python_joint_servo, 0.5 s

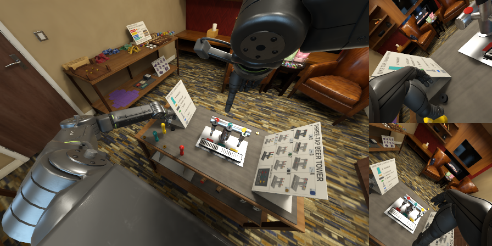R joints 149 9 -111 110 106 -67 94, 408 56 569, 0 0 -100, 100 0 0, 81, tips 13 -10 103, 18 89 104, 3 90 105, -11 90 102, -24 88 86. L joints 28 62 -48 93 42 -44 36, 526 368 167, -1 0 -100, -100 0 1, 53, tips 13 -6 104, 20 -72 105, 5 -72 105, -8 -34 55, -18 -33 49. Torso joints 927. Base. Camera 120 40 773, 56 32 -77, 49 -87 0
right.servo_j([2.607, 0.155, -1.942, 1.923, 1.853, -1.167, 1.638])
right.gripper.move(0.081)
right.move_thumb(0.013, -0.010, 0.103)
right.move_index(0.018, 0.089, 0.104)
right.move_middle(0.003, 0.090, 0.105)
right.move_ring(-0.011, 0.090, 0.102)
right.move_little(-0.024, 0.088, 0.086)
left.servo_j([0.481, 1.078, -0.838, 1.627, 0.741, -0.762, 0.624])
left.gripper.move(0.053)
left.move_thumb(0.013, -0.006, 0.104)
left.move_index(0.020, -0.072, 0.105)
left.move_middle(0.005, -0.072, 0.105)
left.move_ring(-0.008, -0.034, 0.055)
left.move_little(-0.018, -0.033, 0.049)
torso.move(0.927)
base.move(0.000, 0.000, 0.000)

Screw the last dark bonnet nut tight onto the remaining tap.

left.servo_j([0.523, 0.772, -0.730, 1.228, 0.332, -0.985, 1.157])
left.move_thumb(0.012, -0.006, 0.105)
left.move_index(0.020, -0.073, 0.105)
left.move_ring(-0.008, -0.033, 0.055)
